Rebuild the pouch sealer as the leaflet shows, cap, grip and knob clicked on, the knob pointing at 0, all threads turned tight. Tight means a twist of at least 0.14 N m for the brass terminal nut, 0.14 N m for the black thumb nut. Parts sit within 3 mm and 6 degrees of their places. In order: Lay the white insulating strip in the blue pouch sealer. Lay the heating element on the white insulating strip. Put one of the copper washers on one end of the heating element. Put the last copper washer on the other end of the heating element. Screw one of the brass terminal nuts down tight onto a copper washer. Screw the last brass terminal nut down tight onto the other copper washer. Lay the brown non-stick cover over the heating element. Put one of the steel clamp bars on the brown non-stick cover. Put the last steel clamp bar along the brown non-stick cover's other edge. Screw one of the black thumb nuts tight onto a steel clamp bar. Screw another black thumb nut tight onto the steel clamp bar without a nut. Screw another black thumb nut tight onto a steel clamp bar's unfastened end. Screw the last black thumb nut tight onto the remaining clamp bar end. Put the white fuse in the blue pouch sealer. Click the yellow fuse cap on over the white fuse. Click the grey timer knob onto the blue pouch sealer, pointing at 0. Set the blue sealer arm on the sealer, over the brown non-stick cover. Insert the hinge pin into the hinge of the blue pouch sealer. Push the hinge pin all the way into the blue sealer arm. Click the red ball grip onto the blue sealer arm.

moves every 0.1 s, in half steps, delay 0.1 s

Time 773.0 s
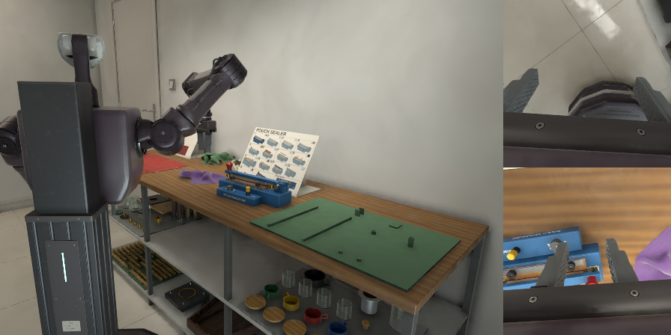C513 R449566603500600500430500571043e480486535 L323649620500600500600500506110e325604533

hold
hold
hold
hold
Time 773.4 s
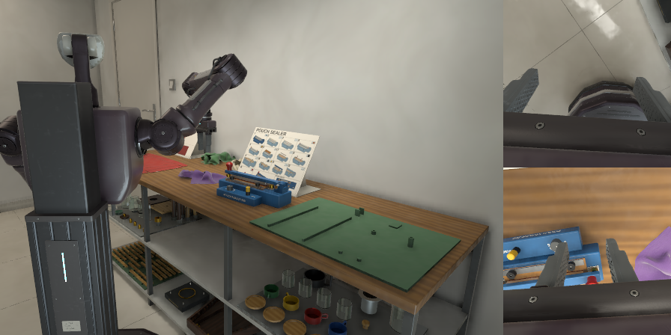C513 R449566603500600500430500571043e480486535 L323649620500600500600500506110e325604533

hold
hold
hold
hold
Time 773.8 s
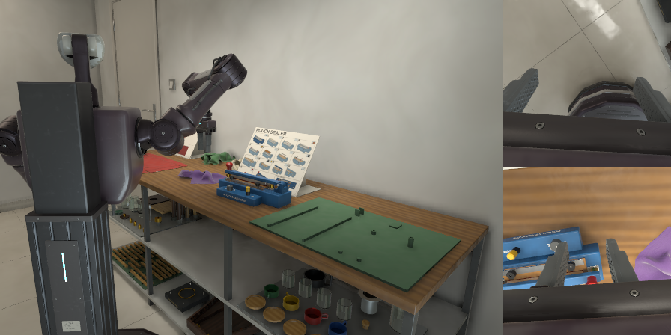C513 R449566603500600500430500571043e480486535 L323649620500600500600500506110e325604533

done
